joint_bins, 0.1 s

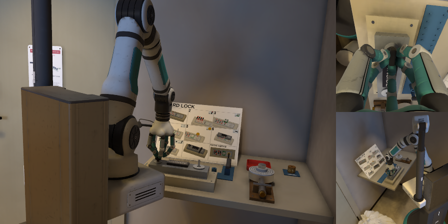R joints -27 13 125 3 40 43, 437 205 109, 2 5 -100, 95 -32 0, 14, tips 0 -17 144, 21 -5 147, 8 9 147, -9 12 144, -11 -6 146. Torso joints 709. Base. Camera -437 -701 528, 70 69 -19, 71 -70 5

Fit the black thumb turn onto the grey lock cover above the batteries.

128 129 129 128 127 128 0 128 128 128 128 128 128 128 128 128 128 128 128 128 128 128 128 128 128 128
